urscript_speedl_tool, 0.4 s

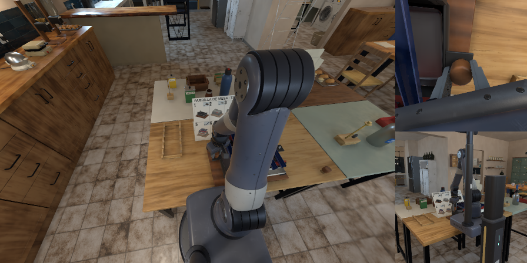R 102 651 350, 0 100 0, -86 0 -51, 34. Base. Head -8 52. Camera 793, 0 79 61, 100 0 0

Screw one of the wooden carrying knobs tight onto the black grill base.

speedl(in_tool([0.000, 0.001, -0.002, -0.02, -0.01, 0.02]), a=5)
rq_move(148)
set_base([0.000, 0.000, 0.000])
set_head([0.00, 0.00])
